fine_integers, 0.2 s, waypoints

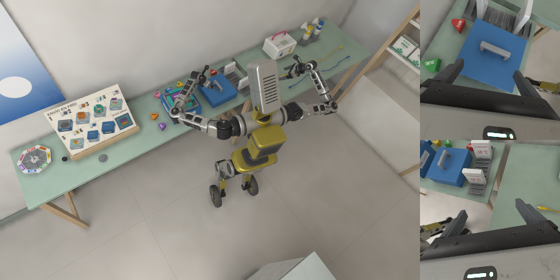R 411 -371 236, 51 44 -74, 65 -76 0, 107. L 526 127 157, 27 -59 -76, -91 -41 0, 110. Base. Camera -578 619 1509, 43 -22 -87, -32 -94 8
41080,-37077,23569,-25513,-9415,-9820,10743,52638,12659,15684,22247,-14318,8157,10992,0,0,0

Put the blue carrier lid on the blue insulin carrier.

41078,-37078,23563,-25505,-9415,-9819,10743,53330,10236,15428,21102,-15538,7668,11000,0,5,2
